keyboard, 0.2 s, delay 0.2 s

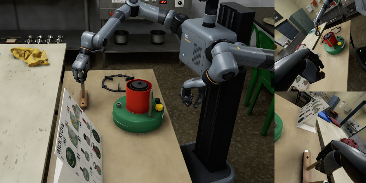R -262 842 1542, 1 100 1, -46 1 -89, 6, tips 17 34 124, 24 57 125, 6 55 125, -13 40 62. L 233 661 1054, -1 100 0, 80 1 -60, 10, tips 16 -34 124, 25 -60 125, 6 -59 125, -13 -40 66. Camera 976, 2 51 86, 100 -4 0

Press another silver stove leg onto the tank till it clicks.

R> d4 r19 q1 x6 thumb 0 1 0 ring 0 0 -3
